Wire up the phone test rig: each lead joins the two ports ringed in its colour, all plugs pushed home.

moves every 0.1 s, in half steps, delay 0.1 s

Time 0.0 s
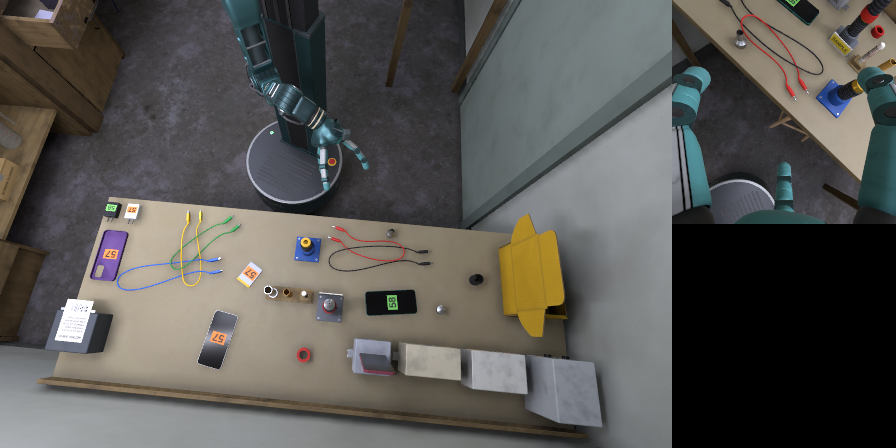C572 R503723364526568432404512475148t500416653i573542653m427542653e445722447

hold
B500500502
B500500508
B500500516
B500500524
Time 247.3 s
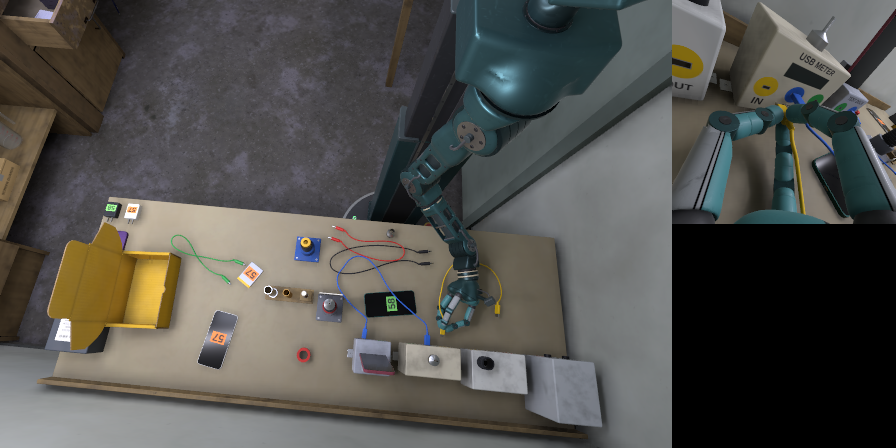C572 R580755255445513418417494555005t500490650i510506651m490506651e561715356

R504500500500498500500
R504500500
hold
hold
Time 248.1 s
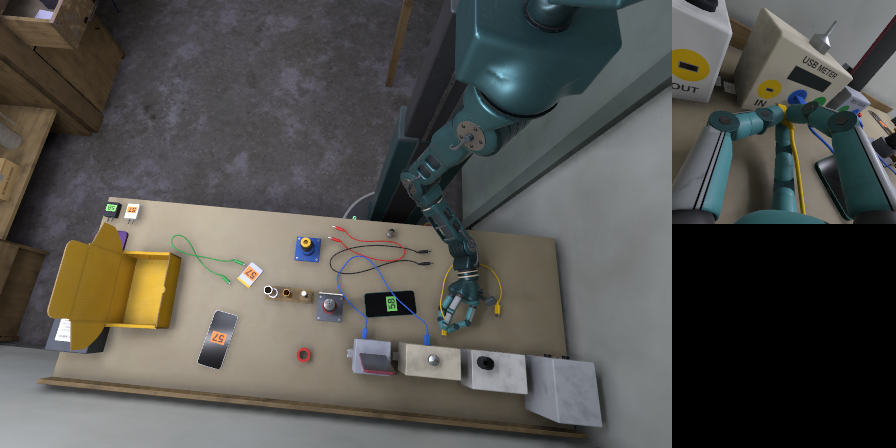C572 R581755254446511416416495553005t500491650i510506651m490506651e561715356

R499504476488490498500
R499506478492492500500
R499504484496496500500m519489487
R498500490
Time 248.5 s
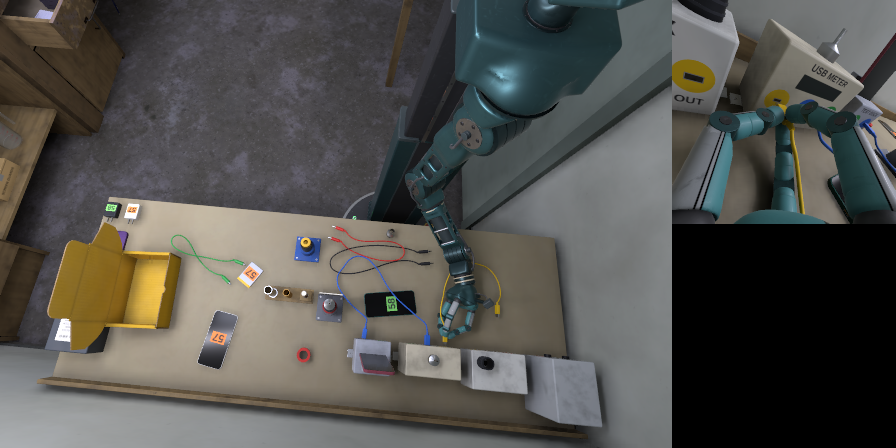C572 R581756249451506413413498549004t500491650i509505651m491505651e564715354

R496502494
R496502496
R498502496
R498502496
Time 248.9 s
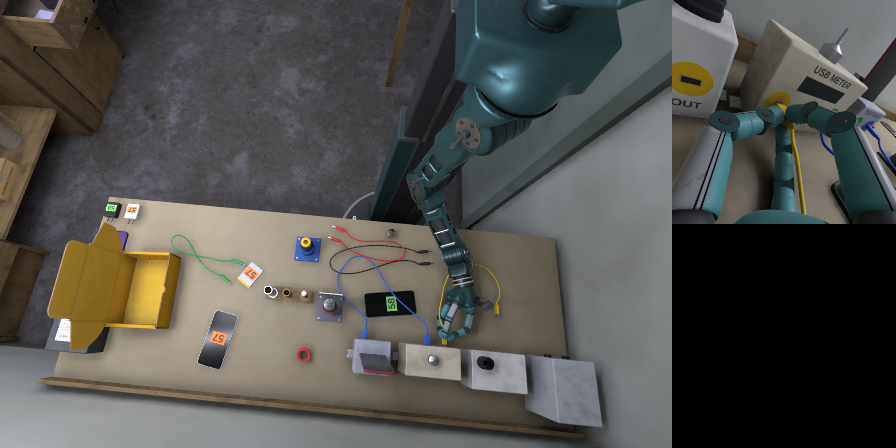C572 R581756248451506413413499549004t500491650i509505651m491505651e565715353

R498500494
R500500492
R500500490
hold
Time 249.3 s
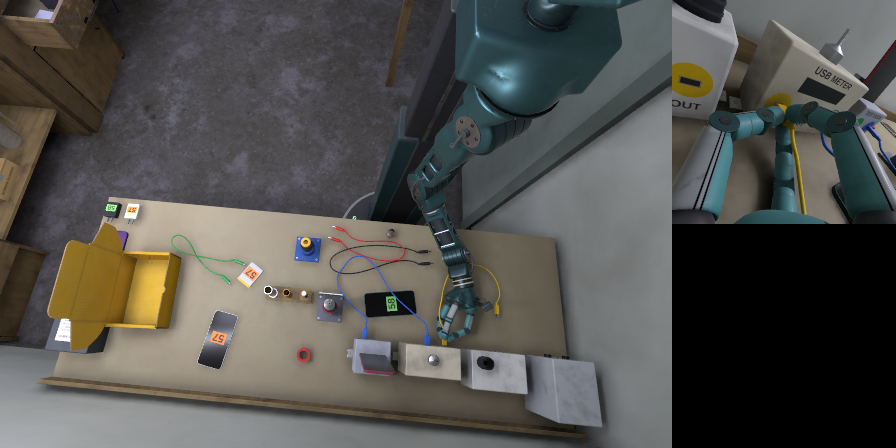C572 R581756247451505413413499549004t500491650i510505651m491505651e566715353

hold
R498500488t500513493i478488484m522488484
R498500486t500515491i475486481m525486481
Rt500516490m526486480
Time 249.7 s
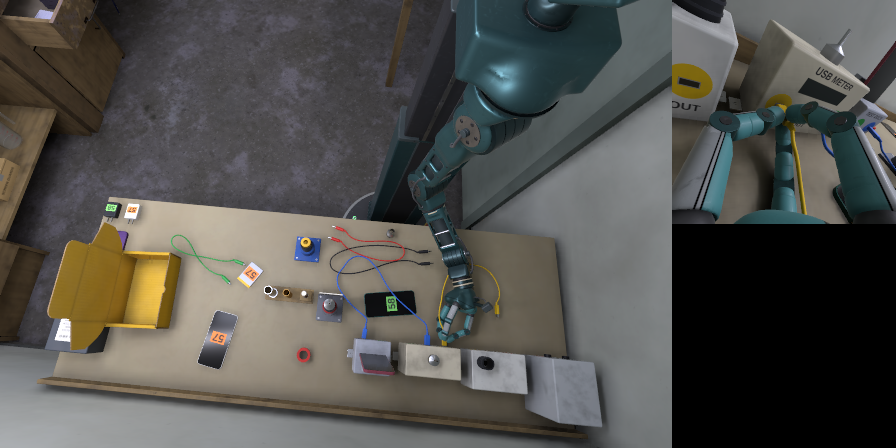C572 R580756247451506413413499549003t500492650i509505651m491505651e566715352

Ri475486481
R498500490t500515491i475486481
hold
hold
R498500486t500517489i472485478m528484477
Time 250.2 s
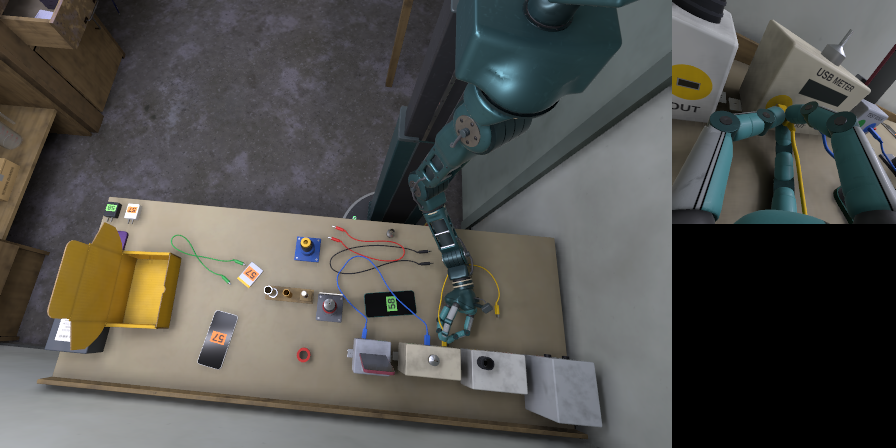C572 R580757246451506413413498549003t500492649i509505650m491505651e566715352

R497500480t500519488i470484475m530483475
Ri470483475m530483474
Rt500521486i470483474
Rm531482473
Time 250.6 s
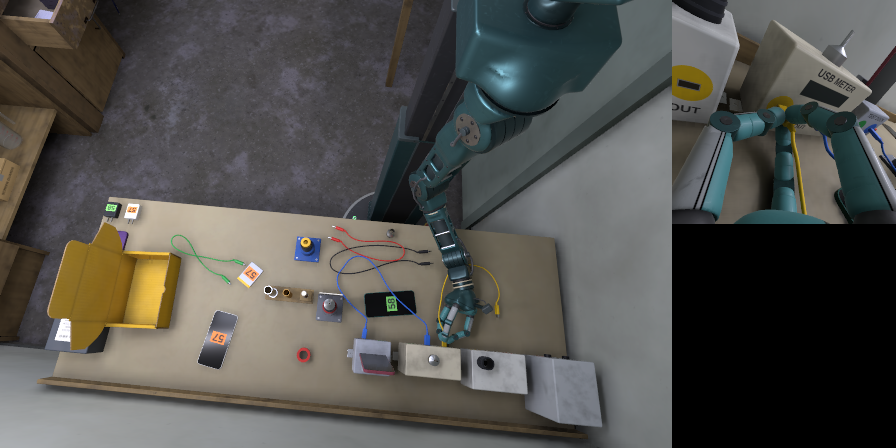C572 R580757246451506413413498548002t500493649i509505650m491505650e567716352

Ri470482474
Rt500521485i469482473
R497500482
R495500480
hold
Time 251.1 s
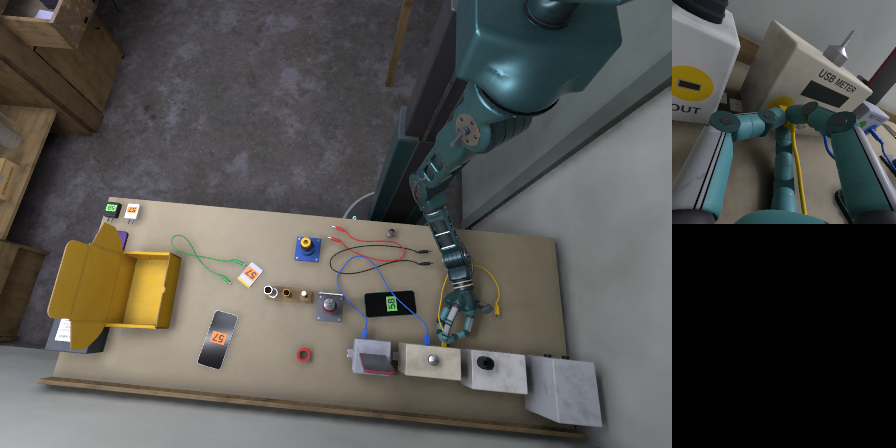C572 R581757246451506413413498548002t500493648i509505650m491505650e567716352

hold
R498500492t500519487i470483475m530483474
R500500500500500500500t500514492i477487484m523487483
R500498500t500505497i492495495m509495495
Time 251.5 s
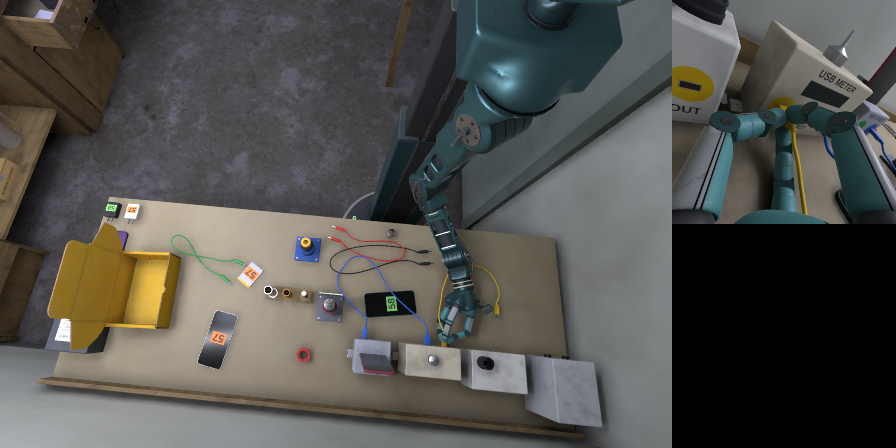C572 R581757246451506413413498549002t500494648i509505650m491505650e567716352

Rt500499500i500500499m500500501
Ri501500500m499500500
R500498498t500500499
R508498500t500500499
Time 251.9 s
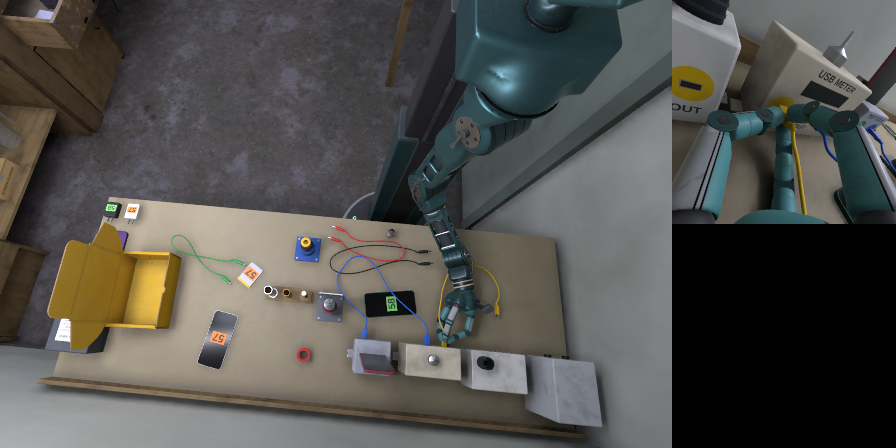C572 R581756246452506413413498548006t500491649i511506651m489506651e566715352

R518498503
R528498505t500501500m501499499
R536494509500500498500t500498500i501501499m500500498
R540488513500502490500t500493502i505503500m495503499
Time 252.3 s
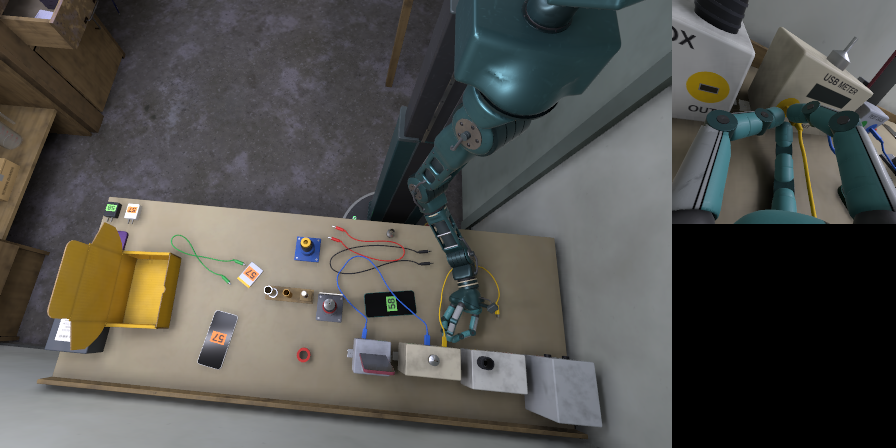C572 R585756247452506413413498548006t500492648i511506651m489506651e566716351

R543486517501502480500t500490503i506504501m494504501
R545482522501504472500t500491503i506503502m494503502
R545482528503506466500
R539486527503506464500t500497501m498501501
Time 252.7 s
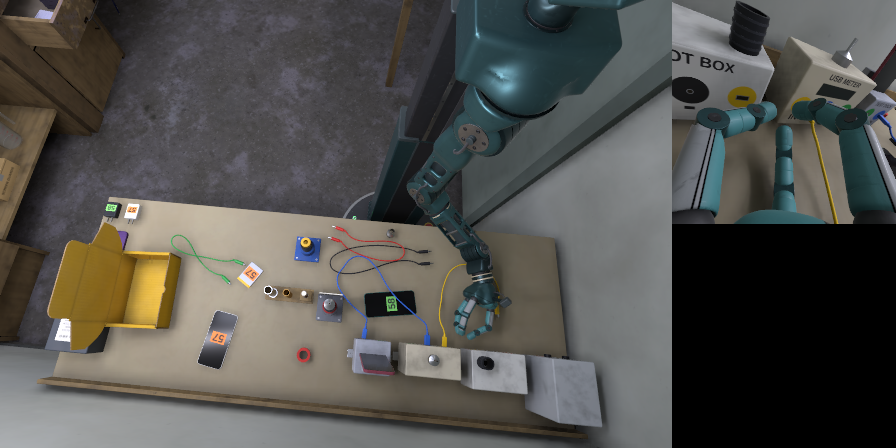C572 R595753251451515414415512551022t500481651i517510652m483510651e565716350

R531490523503504464500t500498501
R527492521503504462500
R527494521503506462500
R527494521503506464500
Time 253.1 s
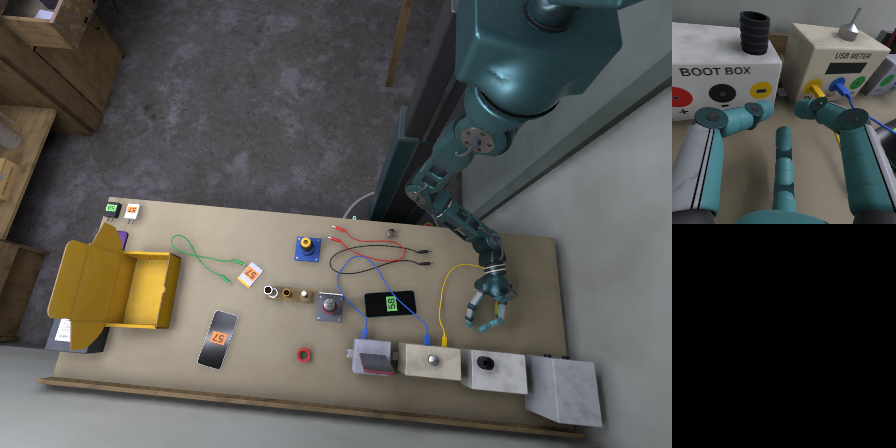C572 R601751256454531416423533554025t500479652i518510652m482510652e564716349

R527492521503506464500
R527494521503506464500
R527494521503506464500
R525494521503506464500
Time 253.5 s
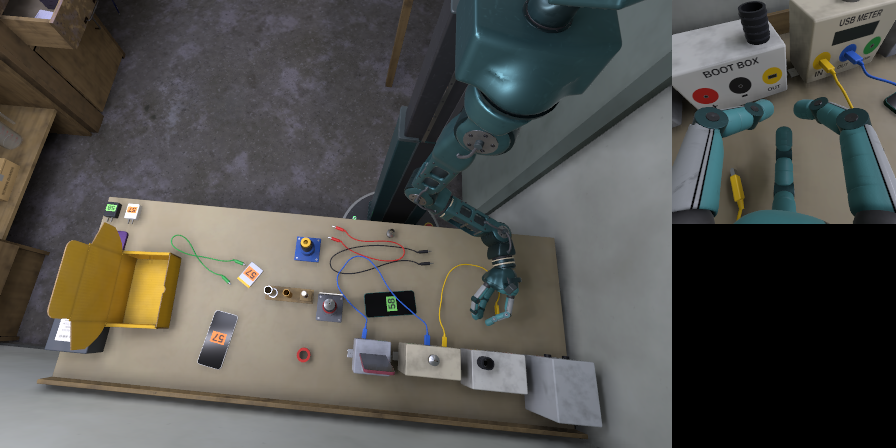C572 R607750261461544419437551558025t500479652i518510652m482510652e563716349

R525494523503506462500
R525494523503504462500
R525494521503504464500
R525496521503506464500
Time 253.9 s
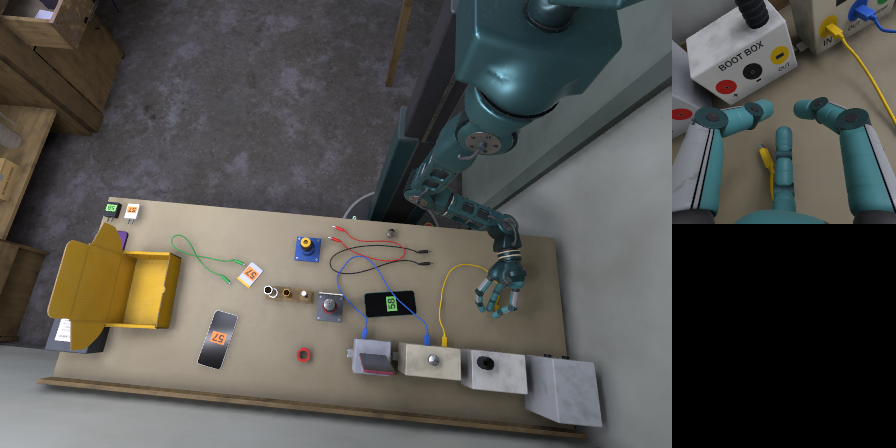C572 R613749266472556422456565562025t500479652i518510652m482510652e562715348

R525496523503506464500
R527496523503506464500
R525498521503506464500
R525498521503506464500
